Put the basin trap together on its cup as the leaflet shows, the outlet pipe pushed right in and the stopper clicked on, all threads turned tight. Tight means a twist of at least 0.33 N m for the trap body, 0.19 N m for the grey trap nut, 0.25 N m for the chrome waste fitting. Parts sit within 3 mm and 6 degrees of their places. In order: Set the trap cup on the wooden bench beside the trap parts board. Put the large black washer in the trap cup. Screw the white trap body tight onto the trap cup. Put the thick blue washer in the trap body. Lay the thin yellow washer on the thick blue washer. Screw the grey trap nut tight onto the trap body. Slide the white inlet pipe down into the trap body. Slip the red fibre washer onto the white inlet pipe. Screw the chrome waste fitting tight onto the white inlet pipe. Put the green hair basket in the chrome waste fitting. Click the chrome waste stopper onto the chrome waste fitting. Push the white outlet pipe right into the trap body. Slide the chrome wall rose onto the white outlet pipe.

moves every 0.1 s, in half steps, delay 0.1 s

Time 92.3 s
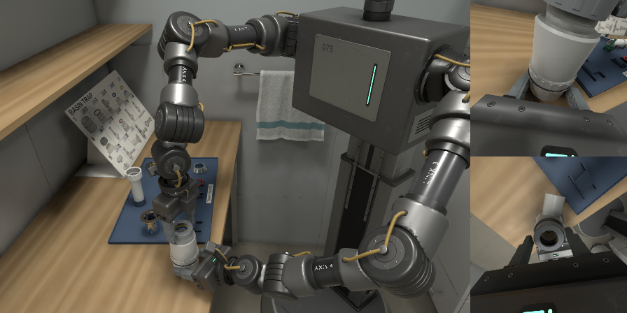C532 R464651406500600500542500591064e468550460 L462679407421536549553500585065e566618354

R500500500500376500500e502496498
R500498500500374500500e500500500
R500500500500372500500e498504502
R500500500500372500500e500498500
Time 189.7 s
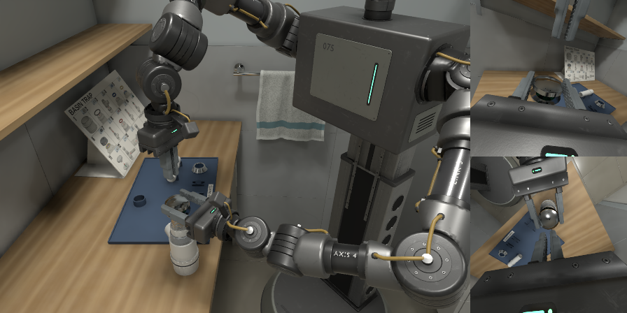C532 R463611408499600499448499414004e475519467 L460628408415498553553500585055e573611344

R505560493
R501546496
R498532498
R496516499
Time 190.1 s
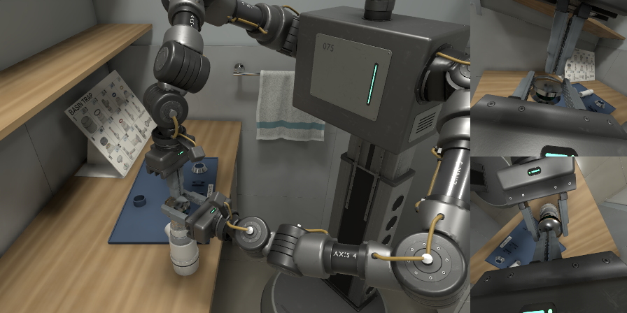C532 R464623406499600500448499414004e473527464 L460628408415498553553500585055e573611344

hold
hold
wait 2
R496502497
R494504497
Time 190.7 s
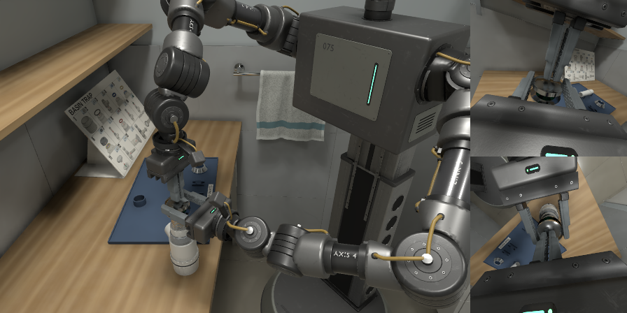C532 R464625406499600499448499414004e473528464 L460628408415498553553500585055e573611344

hold
R494502499
hold
hold
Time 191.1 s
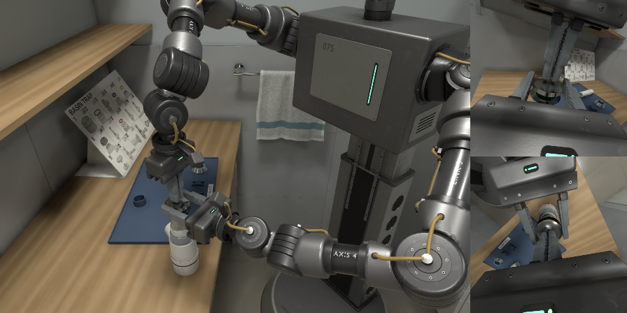C532 R464625406499600499448499414004e473528464 L460628408415498553553500585055e573611344

hold
R498506500
R498512500
R498514500
R496514499
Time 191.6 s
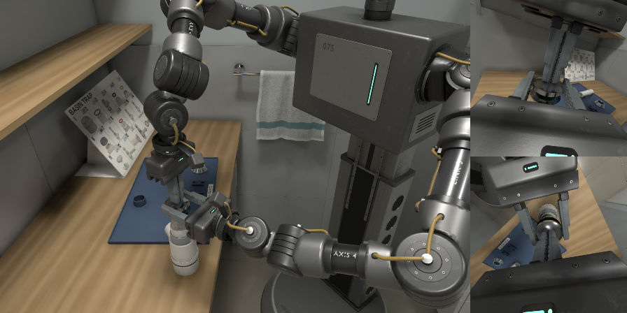C532 R464626406499600499448499414004e472529463 L460628408415498553553500585055e573611344

R496516499e494518497
R496522499e492522497
R496524499e492522497
R496530499
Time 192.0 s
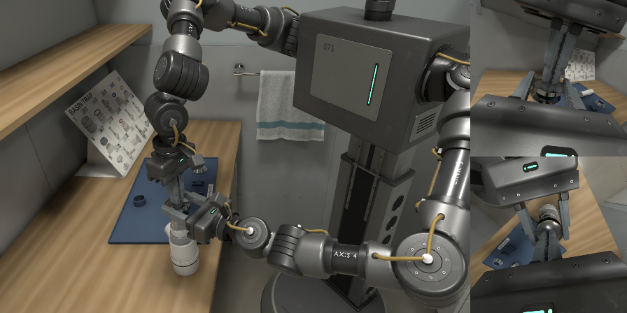C532 R464626406499600499448499414004e472530464 L460628408415498553553500585055e573612344

R496534499
R496538499502500498500
L500520500499500496500
R492504497500500500500 L492506497500500500500
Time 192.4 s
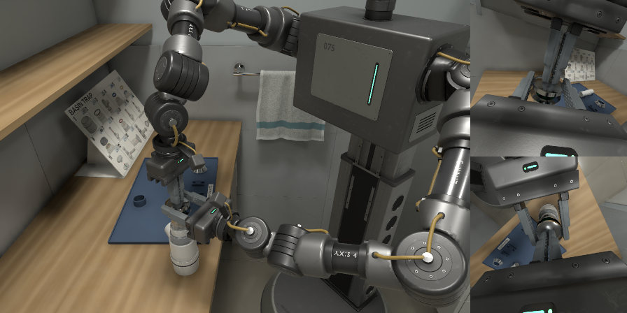C532 R464626406499600499449499414004e472531463 L460628408415498553553500585055e573612344

R494504497
hold
R500506502 L498506498
hold
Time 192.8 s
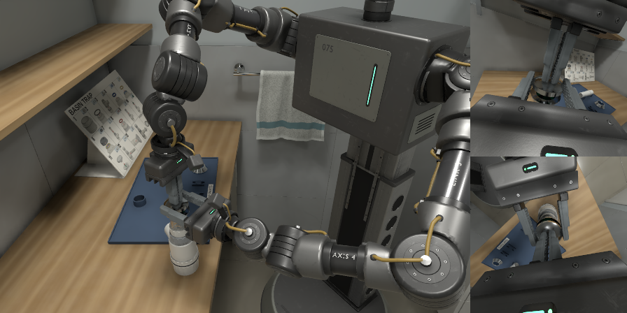C532 R463626406499600499449499414004e472530464 L460628408415497553553500585055e573612344

hold
R496502497
R498502500
hold
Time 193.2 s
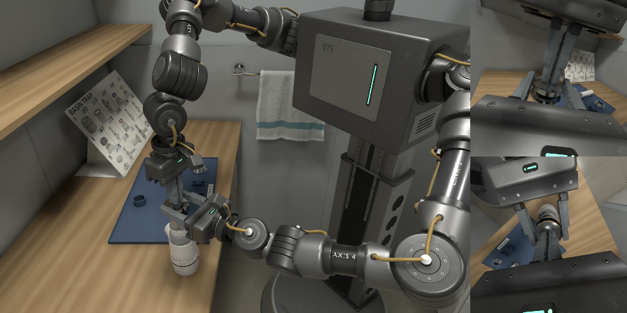C532 R463626406499600499448499414004e472530464 L460628408415497553553499585055e573612344

hold
R498502500500500500536 L498506498498500500537
hold
hold
hold
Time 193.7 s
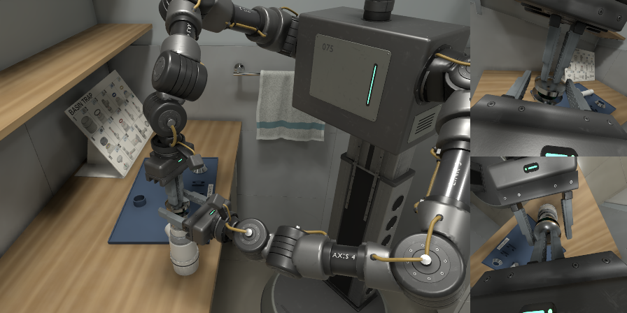C532 R463626406499600499449499414010e472530464 L460628408415498553553500585067e573612344

hold
hold
hold
R499490506500504498500
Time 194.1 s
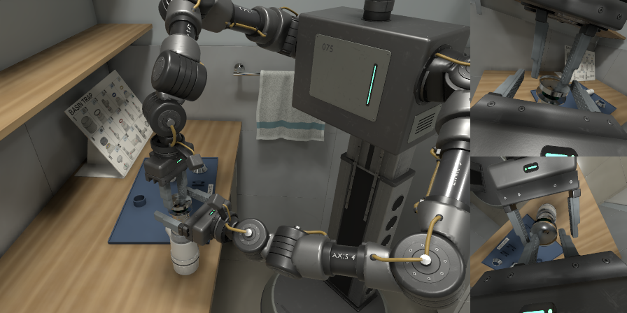C532 R463626406499600499448499414040e472530464 L460628408415498553553500585092e573612344

R499472518498510498500
R491470547494520497500 L500516500498500498500
R482488584491530496500 L502538502497498495500
R473512613491534494500 L501570504495498493500
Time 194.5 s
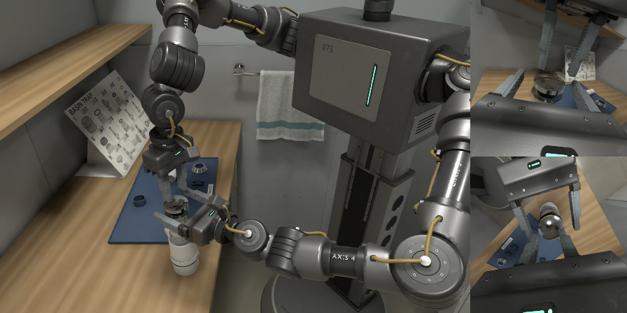C532 R463622409501600498443499418040e469527469 L460629407415498553553500585092e573612344

R469526622491532492500 L499592504494500489500
R471534623491530492500 L500602500494500487500
R474538619493530493500 L502598498494498489500
R476540618495530493500 L504580499493498493500
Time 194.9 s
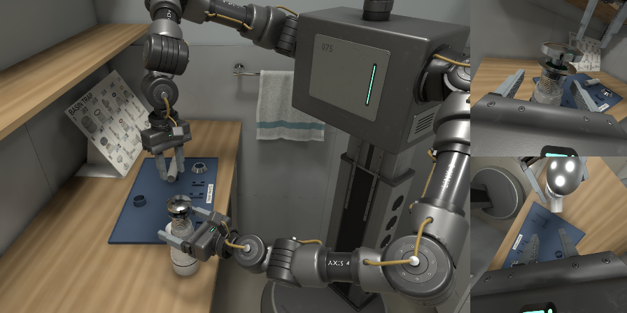C532 R458625430503600491427497432040e455530496 L460643408415505553553500585092e573617348

R474540619493530493500e473546635 L502558500495500495500
R474544621493528493500e482552641 L500536500497500495500
R472546621494528491500e493556635 L500516502
R472544617496528491500e504562635
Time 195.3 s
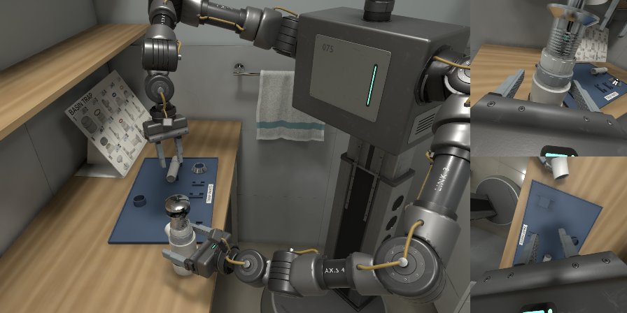C532 R452635458506599485413498451040e449539524 L460659407415512552552500585092e572621352

R474546617496528491500e515562637
R474548617496528491500
R475550615494528491500e537556621
R475552615494528489500e543558610
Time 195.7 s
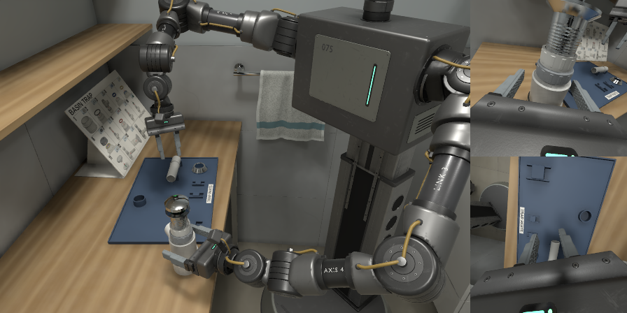C532 R446644482509597479405502469040e452551551 L460660407415512552552500585092e572621352

R475556613496530489500
R477558604496530489500
R481562590496528489500
R489558561496524491500
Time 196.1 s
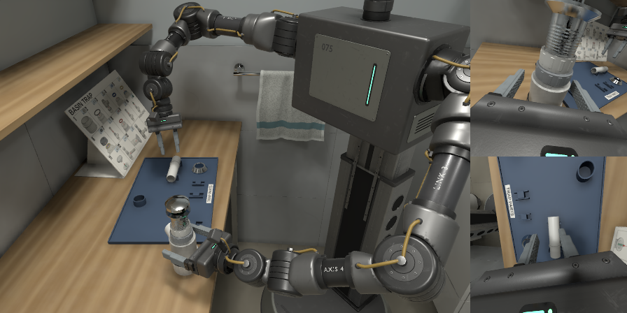C532 R441655505512596473401509489040e461561571 L460659408415512552552500585092e572621352

R497550528497518493500
R501534506499510496500
hold
hold
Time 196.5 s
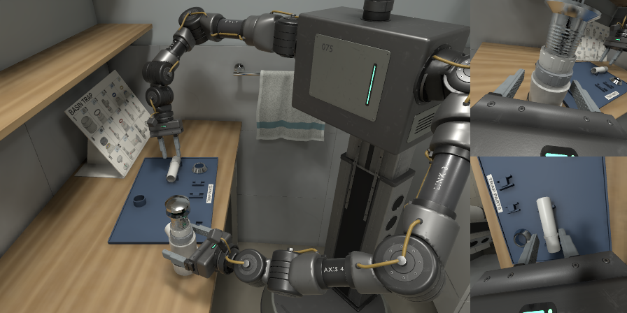C532 R440665513513594469401514502040e464565575 L460659408415512552552500585092e572621352

hold
hold
hold
hold
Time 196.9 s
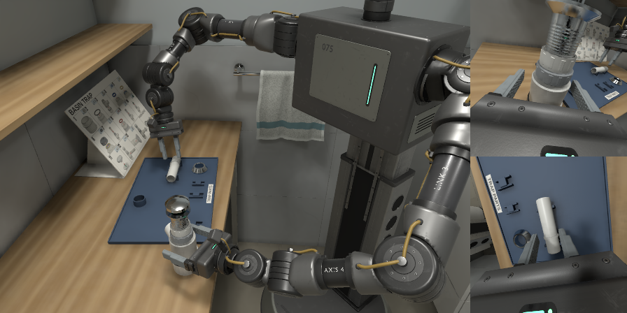C532 R440666513513594469401514502040e464566575 L460659408415512552552500585092e572621352

R502500498
hold
R502498500
R502498500
hold
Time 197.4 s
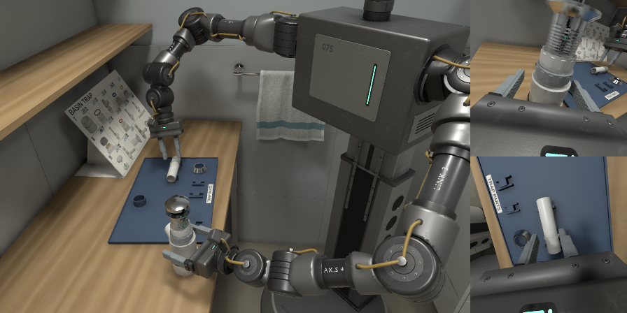C532 R440666513513594470401514502040e464566575 L460659408415512552552500585092e572621352

hold
R500510500 L509508498500498498500
R500522498498500502500 L515514497
R501532492 L513512498
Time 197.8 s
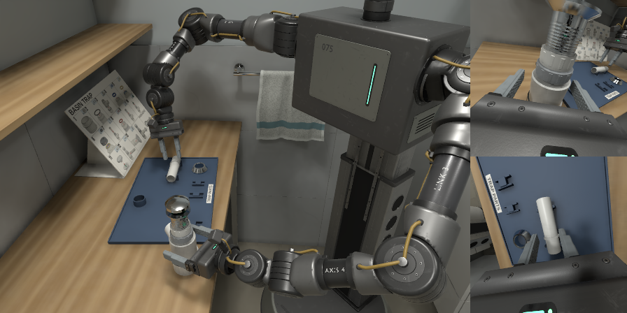C532 R440667513513594469401514502040e464566575 L461660407415513551552500586092e572621352

R504536489 L504504499498500500500
R504538489
R504534491
R503526492
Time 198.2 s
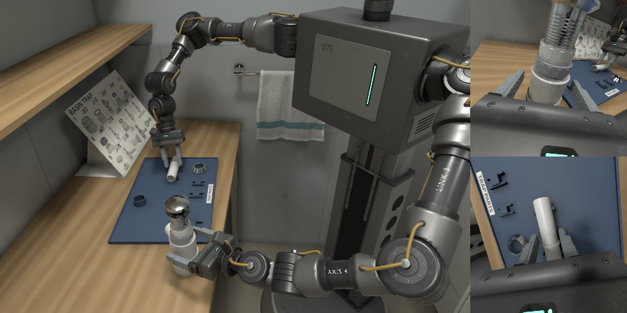C532 R441674511513594469401514502040e462569572 L462661407415514551552500586092e574622352

R503516492
R503508496
hold
hold
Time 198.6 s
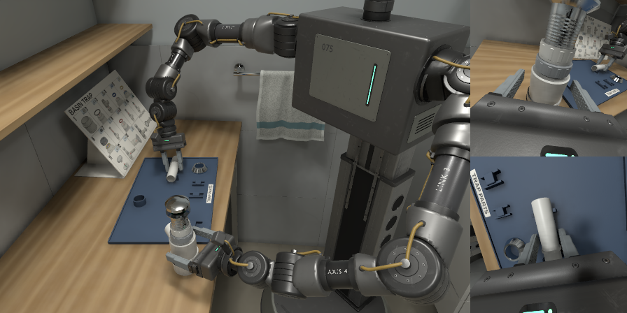C532 R442678509512594469401514502040e461571570 L462661407415514551552500586092e574622352

R500500500500500500460 L500500500500500500460
L500500500500500500460
L500500500500500500460
L500500500500500500460
L502500500500500500460
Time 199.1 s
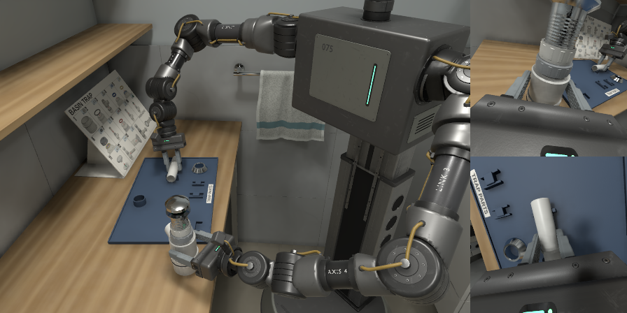C532 R442678509512594469401514502031e461571570 L462662407415514551552500586065e574622352

L502500500500500500490
R500494500 L502500500500500500490
R500472500 L500500500500500500490
R499448496
R498436469499490506500
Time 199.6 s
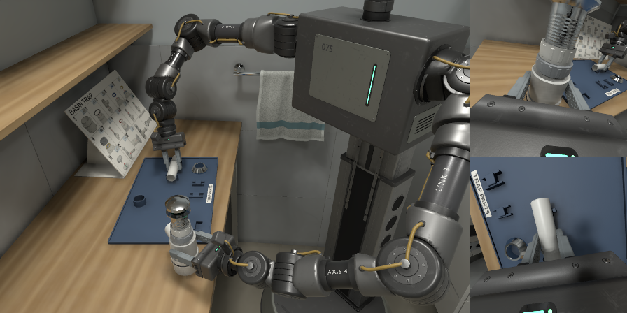C532 R441676509512594469401514502031e461570570 L462662407415514551551500586065e574622352

R498436435496478509500
R494454401495470513500
R491476382495468515500
R493494373495468515500e449492399
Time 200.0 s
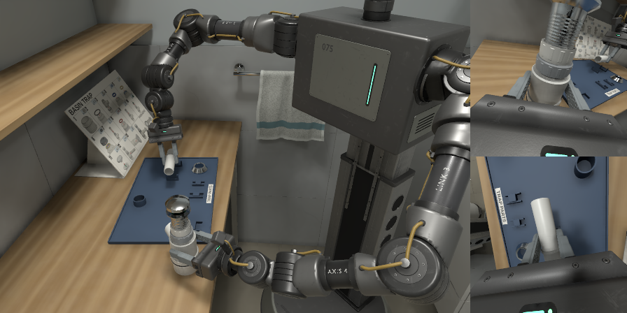C532 R441664498511594468401508490031e459566567 L462662407415514551551500586065e574622352

R493500371495470515500e455496392
R495502373495472515500
R497502371495472515500
R499504372495472513500
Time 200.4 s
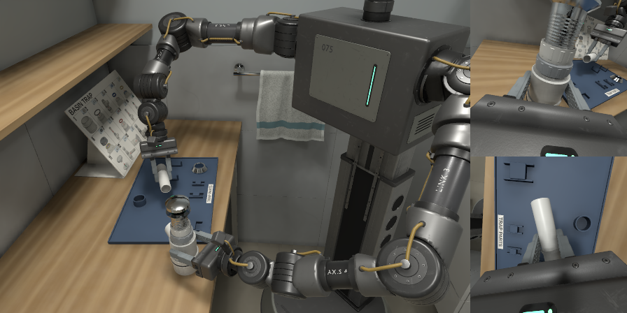C532 R439663472508594467405497468031e450565546 L462662407415514551552500586065e574622352

R503506374495472513500
R509504386495476513500
R514502401498480512500
R519502428499486508500
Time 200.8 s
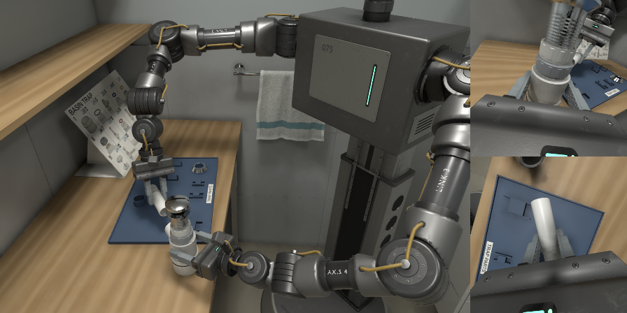C532 R439664449506594466413488452031e446567523 L462662407415514551552500586065e574622352

R519502453499490506500
R512500478
hold
hold
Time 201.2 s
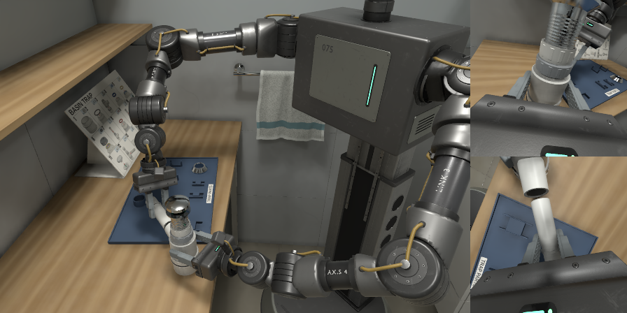C532 R443665435504594466419483444031e446568513 L462662407415514551552500586065e574622352

hold
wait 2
R502500498
R504500499496502497500
R509500498494506497500
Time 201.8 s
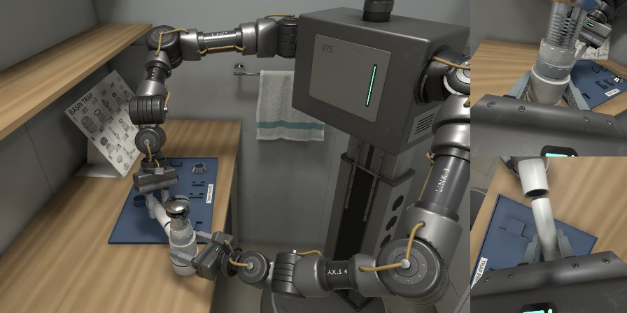C532 R443665435504594465419483444031e446568513 L462662407415514551551500586065e574622352

R509500496
R510500492
R508500489
R508500489
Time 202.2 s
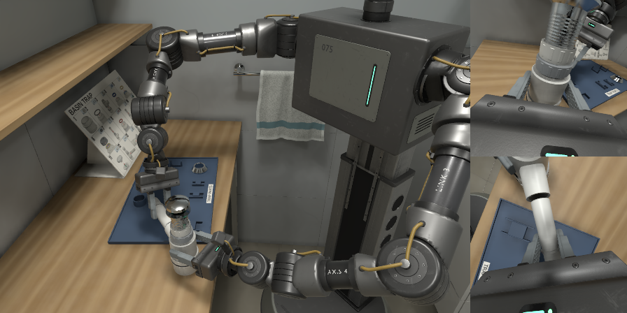C532 R445665435504593463417482447031e446569514 L462662407415514551551500586065e574622352

R508500489
R508500489
R506498489
R506498489
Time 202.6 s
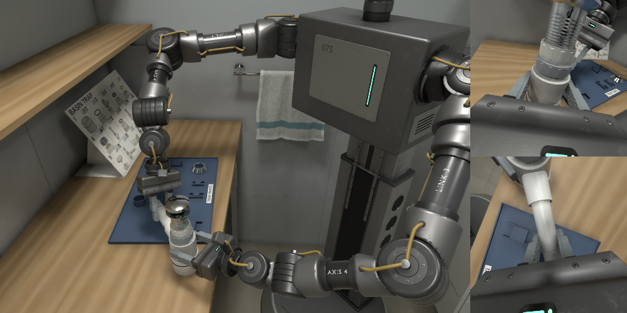C532 R446665432504593463417483447031e446569512 L462662407415514551551500586065e574622352

R506498489e501496492
R508498489e501494492
R506498489e501494492
R506500489
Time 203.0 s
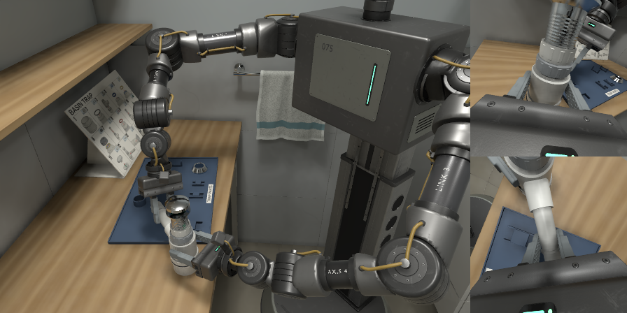C532 R448665430504593463417483447031e447569510 L462662407415513551551500586065e574622352

R506498489
R508498489
R508498489498500500500
R508498489
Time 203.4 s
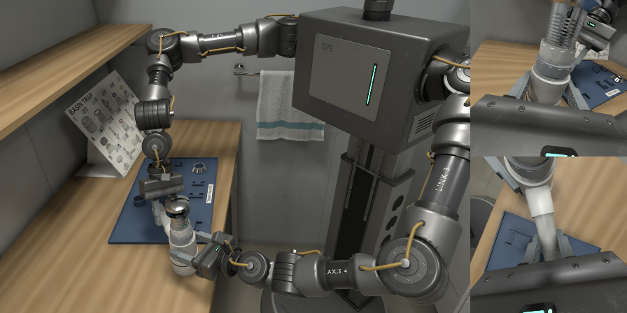C532 R449665428504593463417483447031e447569507 L462662407415514551551500586065e574622352

R506498491
R506498489
R506498489
R508498489
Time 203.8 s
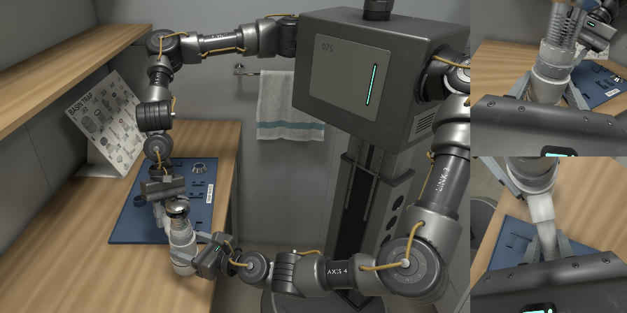C532 R450665426504593463417482447031e447569506 L462662407415514551551500586065e574622352

hold
hold
hold
R505500493498500498540 L499500506500502500520
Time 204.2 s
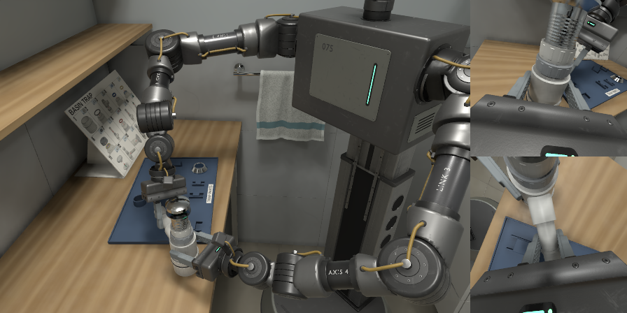C532 R451665425504593463417482447031e447569505 L462662406415513551551500586065e574622352

R505500493498500498540
R505500495498500500540
R500500502500500500534
R500500502
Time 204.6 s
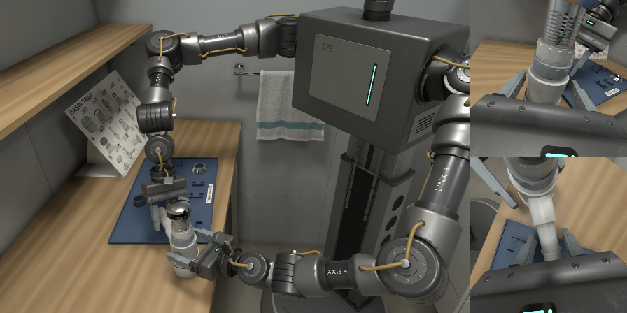C532 R451665424504593463417482447059e447569504 L462662407415514551552500586085e574622352

hold
R501490504 L507498495
R499466516 L526496482
R499446538498498498500 L544486473509498496500
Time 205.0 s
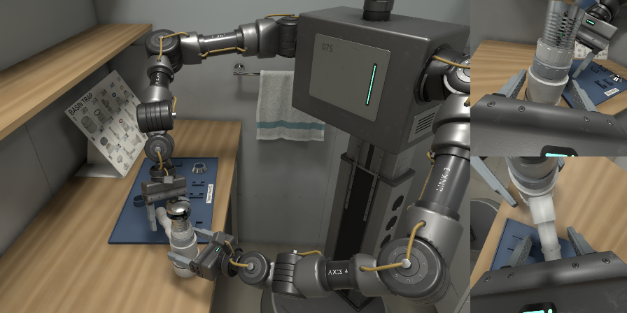C532 R451664425504593463417483447072e447569505 L462662407415514551552500585085e574622352

R505442574497496493500 L552468471532494483500
R511454604496494489500 L545446476556492474500
R511474626496494489500 L527426485573492467500
R510496634496494487500 L511414496580492462500e527486476
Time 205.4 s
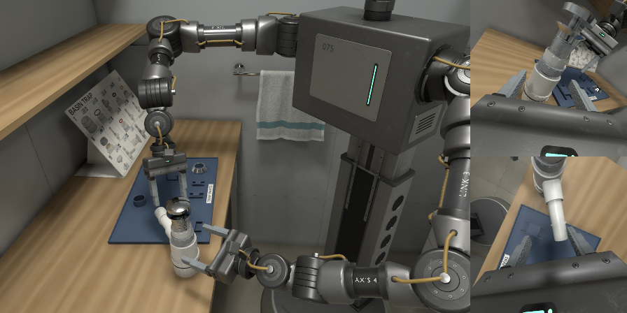C532 R452654438508592462418485445072e446562521 L471655401415512551548477585085e584620344

R507508638498494487500 L500406500583494460500
R506514635498494487500 L498404500583494460500
R506516633496494489500e539504619 L498402500583496460500e507496493
R508520636496494489500 L498402500581496460500e504488489
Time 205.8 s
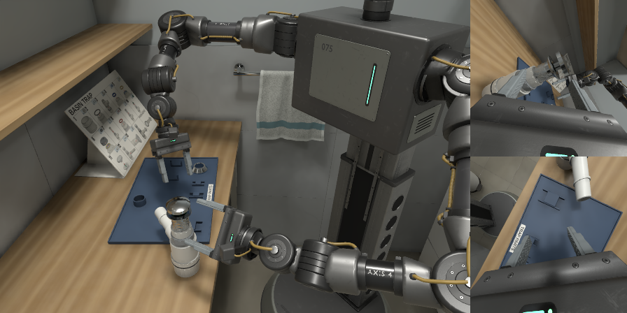C532 R454655469519590460419491442072e450563548 L472635401414505551526419553085e589618340

R506520633496494489500 L500410500574498465500e500484488
R506524631498494489500 L502422500560498472500
R510528634498494487500 L503440496544500480500
R518532625496494487500 L505460497527500487500
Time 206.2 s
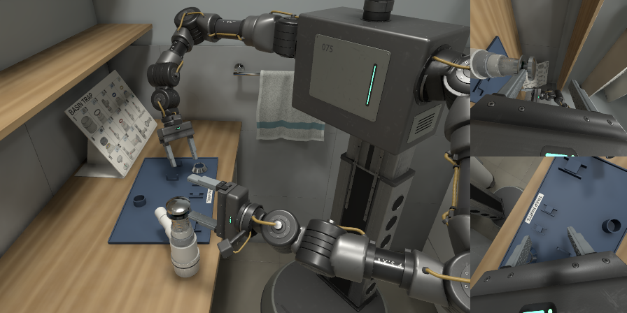C532 R455659496527587458421495439072e461565570 L473617401414501551504400508085e589615338

R522538612496494489500 L503480496513500494500
R525544584498496491500
R522544545499498494500
R518536511501498496500
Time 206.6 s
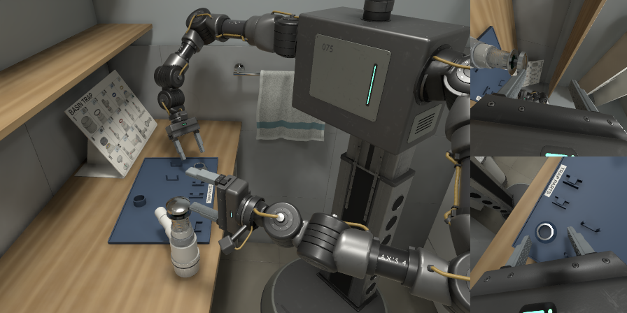C532 R460667517534583457423499436072e470568582 L473613400414500551500400500085e590614337

R511520498500498498500
hold
hold
hold
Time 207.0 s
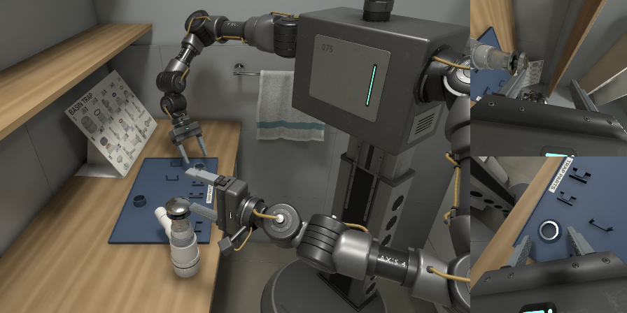C532 R462671517536583457424500436072e469569581 L473614400414500551500400500085e590614337

R503510494
R508522487
R513532484
R513534482
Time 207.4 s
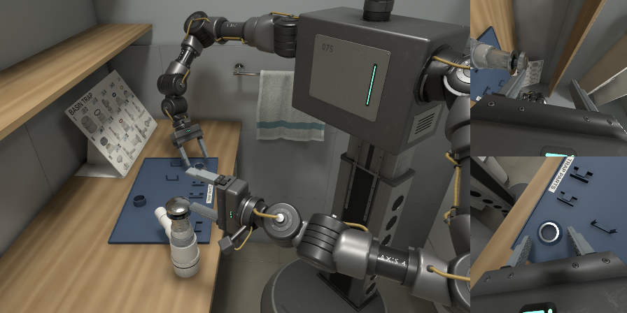C532 R463674516536583457424500435072e468570580 L473614400414500551500400500085e590614337

R513528486
R508518491
R505510497
hold
